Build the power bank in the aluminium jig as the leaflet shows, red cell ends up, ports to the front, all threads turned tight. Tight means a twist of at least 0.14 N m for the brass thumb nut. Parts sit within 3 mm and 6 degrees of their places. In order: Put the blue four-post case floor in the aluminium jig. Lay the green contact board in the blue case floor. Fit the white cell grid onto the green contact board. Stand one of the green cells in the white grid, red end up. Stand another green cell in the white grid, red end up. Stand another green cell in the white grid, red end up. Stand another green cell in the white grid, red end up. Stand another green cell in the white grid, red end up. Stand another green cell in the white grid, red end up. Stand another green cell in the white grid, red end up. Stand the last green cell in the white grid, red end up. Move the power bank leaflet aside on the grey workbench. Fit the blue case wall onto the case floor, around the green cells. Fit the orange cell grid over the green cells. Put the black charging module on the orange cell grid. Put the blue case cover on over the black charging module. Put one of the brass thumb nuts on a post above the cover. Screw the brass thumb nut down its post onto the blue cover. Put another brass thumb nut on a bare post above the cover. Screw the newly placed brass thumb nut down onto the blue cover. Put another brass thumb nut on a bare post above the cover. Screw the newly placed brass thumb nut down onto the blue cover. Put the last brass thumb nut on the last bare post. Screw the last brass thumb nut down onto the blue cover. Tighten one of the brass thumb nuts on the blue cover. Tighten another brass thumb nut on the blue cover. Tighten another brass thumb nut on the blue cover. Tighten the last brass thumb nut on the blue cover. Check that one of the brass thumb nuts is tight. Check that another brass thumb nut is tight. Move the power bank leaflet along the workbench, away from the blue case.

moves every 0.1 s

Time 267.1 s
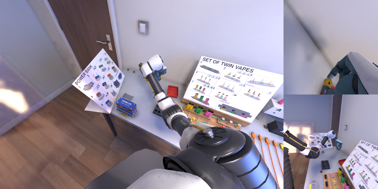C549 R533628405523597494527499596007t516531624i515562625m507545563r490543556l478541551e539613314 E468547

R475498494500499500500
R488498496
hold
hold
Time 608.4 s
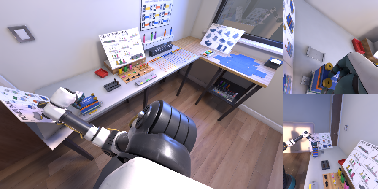C548 R403637348501600504459497591014t515527625i515567626m507545569r490542562l479541556e474625287 E431547

Rt486504500i513496500
Rt487507500i513493500
Rt494509500i506492499
Rt504512500i498489498
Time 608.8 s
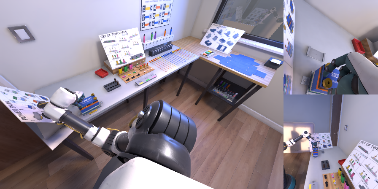C548 R403637348501600503459497591005t500532625i530560626m507545569r490542562l479541556e474625287 E431547

Rt511515498i493486496
Rt514510499i494489497
hold
Rt513509498i495490496
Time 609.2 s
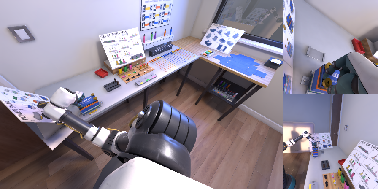C548 R403637348501600504459497591000t504536625i526557626m507545569r490542562l479541556e474625287 E431547

Ri494490495
Rt513511497
Rt513513496i495489495
Rt513514495i496488495
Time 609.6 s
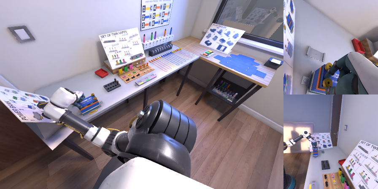C548 R403637348501600504459497591005t508533625i521560626m507545569r490542562l479541556e474625287 E431547

Rt512515494i496487495
Rt510516494
Rt504500499i498502500
Rt502498500i499504500
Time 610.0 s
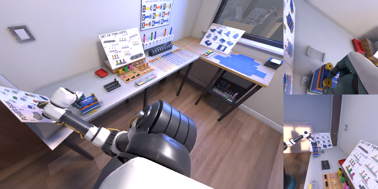C548 R403637348501600503459497591008t515530625i515562626m507545569r490542562l479541556e474625287 E431547

Rt501496500i499506500
Rt499497500i501504500
Rt493499500i506502500
Rt487503500i511497500
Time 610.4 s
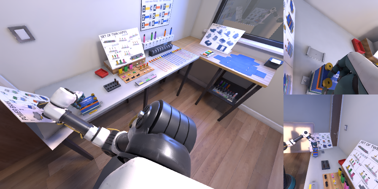C548 R403637348501600504459497591014t514527625i517567626m507545569r490542562l479541556e474625287 E431547

Rt485507500i513494500
Rt491508500i509493500
Rt500510500i501491499
Rt509514499i494487497
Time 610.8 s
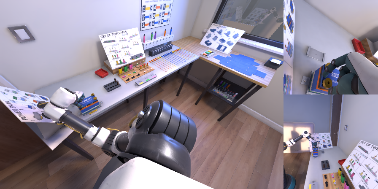C548 R403637348501600503459497591003t500535625i529559626m507545569r490542562l479541556e474625287 E431547

Rt512515498i492485495
Rt513509499i495490497
Rt513509498
Ri496490496
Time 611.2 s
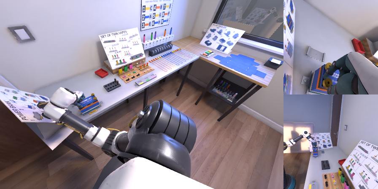C548 R403637348501600504459497591000t504536625i525557626m507545569r490542562l479541556e474625287 E431547

Rt513511497i495489495
Rt513512496i495489495
Rt513514495i495488494
Ri496487495
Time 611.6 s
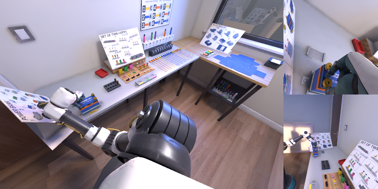C548 R403637348501600504459497591005t509532625i521560626m507545569r490542562l479541556e474625287 E431547

Rt511516495
hold
Rt503499499i498503500
Rt502496499i498505500
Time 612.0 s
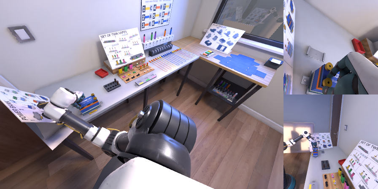C548 R403637348501600503459497591008t515531625i516562626m507545569r490542562l479541556e474625287 E431547

Rt501496500i499506500
Rt495497500i503503500
Rt489501500i510499500
Rt485505500i513495500
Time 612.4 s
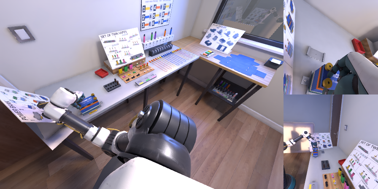C548 R403637348501600504459497591014t513527625i517567626m507545569r490542562l479541556e474625287 E431547

Rt488507500i512493500
Rt496509500i504492499
Rt506513499i496488497
Rt512516498i492485495
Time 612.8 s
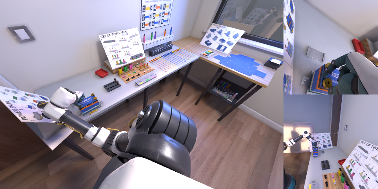C548 R403637348501600503459497591000t502536625i528557625m507545569r490542562l479541556e474625287 E431547

Rt513509499i494490497
Rt513509499
Rt513509498i496490496
Rt512511497i495490495
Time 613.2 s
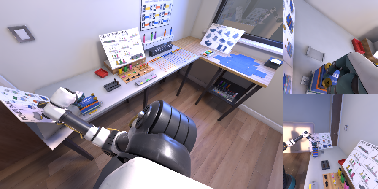C548 R403637348501600504459497591001t505535625i525558626m507545569r490542562l479541556e474625287 E431547

Rt513512496i495489495
Ri495488495
Rt513514495i496488495
Rt512516495i497487495
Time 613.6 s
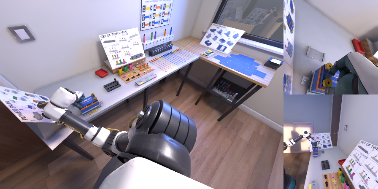C548 R403637348501600504459497591006t510532625i519560626m507545569r490542562l479541556e474625287 E431547

hold
Rt504500499i498502500
Rt502497499i498504500
Rt501496499i498506500
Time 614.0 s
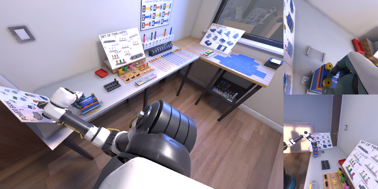C548 R403637348501600503459497591010t515529625i516563626m507545569r490542562l479541556e474625287 E431547

Rt498497500i501504500
Rt491499500i507501500
Rt486504500i512496500
Rt486507500i513493500
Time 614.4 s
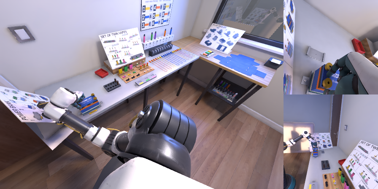C548 R403637348501600503459497591013t508528625i522566626m507545569r490542562l479541556e474625287 E431547

Rt493509500i508493500
Rt503511499i500490498
Rt510514498i494486496
Rt512514498i493485495
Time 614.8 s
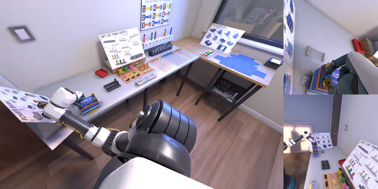C548 R403637348501600503459497591000t502537625i528557625m507545569r490542562l479541556e474625287 E431547

Rt512509500i494490497
Rt512509499
Rt513509498i494490496
Rt513511497
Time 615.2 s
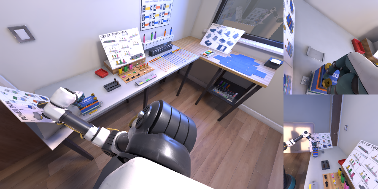C548 R403637348501600504459497591001t504536625i525557626m507545569r490542562l479541556e474625287 E431547

Rt514512496i495489495
Rt513514495i495488494
Rt513515495
Ri497486495
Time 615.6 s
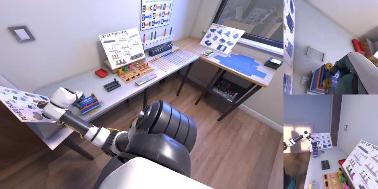C548 R403637348501600503459497591006t511532625i518561626m507545569r490542562l479541556e474625287 E431547

hold
Rt503498499i498503500
Rt502495499i499506500
Rt500496500i500505500
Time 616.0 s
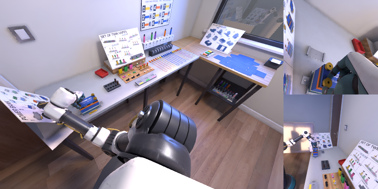C548 R403637348501600503459497591010t516529625i515564626m507545569r490542562l479541556e474625287 E431547

Rt494498500i505503500
Rt488502500i511498500
Rt485506500i513494500
Rt490508500i510493500
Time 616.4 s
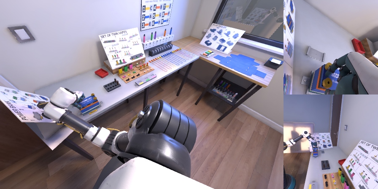C548 R403637348501600504459497591011t505529625i525564626m507545569r490542562l479541556e474625287 E431547

Rt498510500i502491499
Rt508513499i496488497
Rt512515498i493485495
Rt513509499i494490496
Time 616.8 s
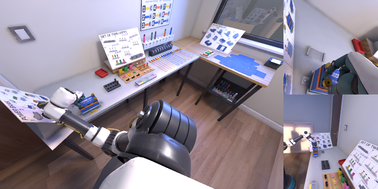C548 R403637348501600503459497591000t503537625i528557625m507545569r490542562l479541556e474625287 E431547

hold
Rt513509498i495490496
Rt513510497i495489495
Rt513512496i495489495
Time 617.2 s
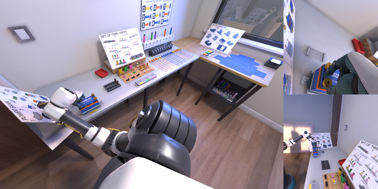C548 R403637348501600503459497591002t506535625i524558626m507545569r490542562l479541556e474625287 E431547

Ri495488495
Rt512514495i495487495
Rt512516495
hold
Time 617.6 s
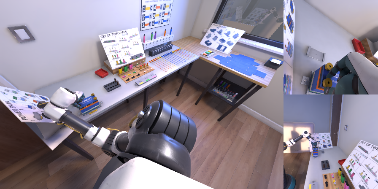C548 R403637348501600503459497591006t511532625i518561626m507545569r490542562l479541556e474625287 E431547

Rt504499499i499502500
Rt502496499i499505500
Rt501496499i499506500
Rt496497500i502504500
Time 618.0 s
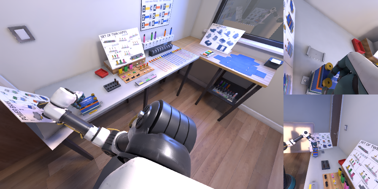C548 R403637348501600504459497591012t516528625i515565626m507545569r490542562l479541556e474625287 E431547

Rt490500500i508500500
Rt486505500i513496500
Rt487507500i513493500
Rt494509500i506492499
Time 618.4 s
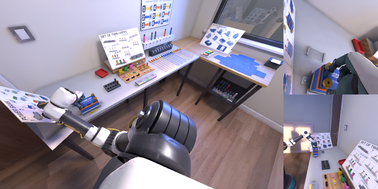C548 R403637348501600503459497591009t502530625i528563626m507545569r490542562l479541556e474625287 E431547

Rt504512500i498489498
Rt511515499i493486496
Rt514509499i494489497
hold
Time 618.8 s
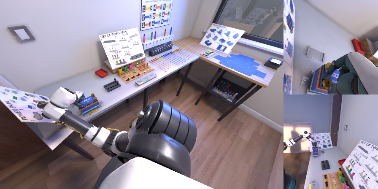C548 R403637348501600504459497591000t503537625i527557626m507545569r490542562l479541556e474625287 E431547

Rt513509498i495490496
Rt512510497
Rt513511497i494489495
Rt513512496i494489495
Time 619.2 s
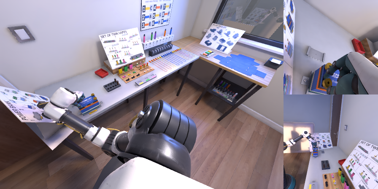C548 R403637348501600504459497591002t505535625i524558626m507545569r490542562l479541556e474625287 E431547

Rt514513496
Rt513515495i496487495
hold
Rt506499500i497502500
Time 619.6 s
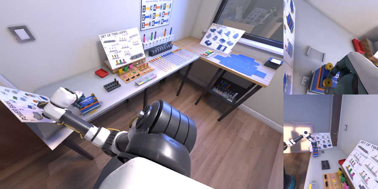C548 R403637348501600503459497591006t511532625i516561626m507545569r490542562l479541556e474625287 E431547

Rt505497500i499504500
Rt505495500i499506500
Rt501497500i501504500
Rt493499500i506502500
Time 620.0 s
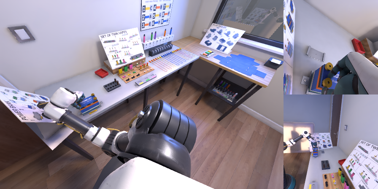C548 R403637348501600504459497591013t516527625i515566626m507545569r490542562l479541556e474625287 E431547

Rt487503500i511497500
Rt485507500i513494500
Rt491508499i509493499
Rt500510499i501491498
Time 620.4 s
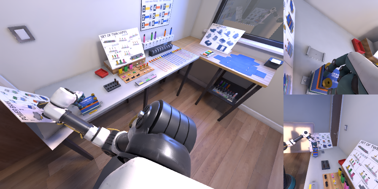C548 R403637348501600503459497591008t501531625i528563626m507545569r490542562l479541556e474625287 E431547

Rt509513499i495487497
Rt512514498i493485496
Rt513508499i495490497
R501499499i495491496
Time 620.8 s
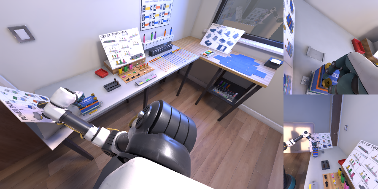C548 R403637348501600504459497591000t503538625i526556626m507545569r490542562l479541556e474625287 E431547

Rt513508498
Rt513510497i494490495
Rt514511496
Rt514512496i494489495
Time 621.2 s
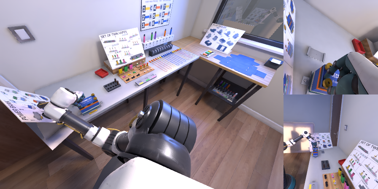C548 R403637348501600503459497591002t504535624i522559625m507545569r490542562l479541556e474625287 E431547

Rt515513496
hold
hold
Rt510512497i500489497
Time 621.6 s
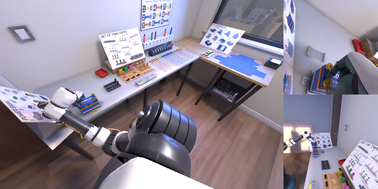C548 R403637348501600503458497591005t507533624i518560625m507545569r490542562l479541556e474625287 E431547

Rt509502499i498498499
Rt510494500i497506500
Rt509494501i497506500
hold
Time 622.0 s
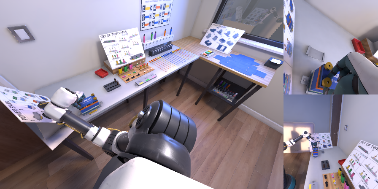C548 R403637348501600503459497591012t515528624i515565625m507545569r490542562l479541556e474625287 E431547

R499498498t500498500
Ri500501500
Rt501500500
Rt501500500m500500502r500500501
Rt499500500m499500502r500500502l500499503
Rt499500500m499500502l500498503
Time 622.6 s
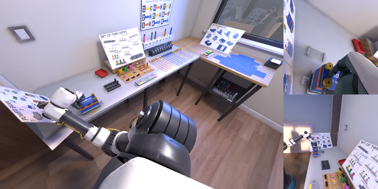C548 R403637348501600503459497591015t516526625i515567626m507545571r490542563l479540557e474625287 E431547

R501498499500498500500t499499500i500501500m499500502r500500502
R500498499500492500500m500500502r500499501
R501498499501486500500r500499501l500500501
R501497499501483500500r500499501
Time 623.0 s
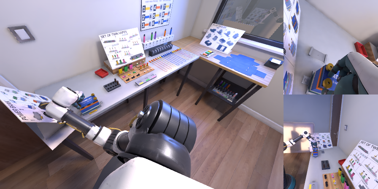C548 R403637348501600504450497586016t515526625i515569626m506545573r490541565l479539559e476626288 E431547

R501498498500482500500m500499501
R500497499500482500500
R500498499500482500500m500499501
R501498499500482500500m500500501
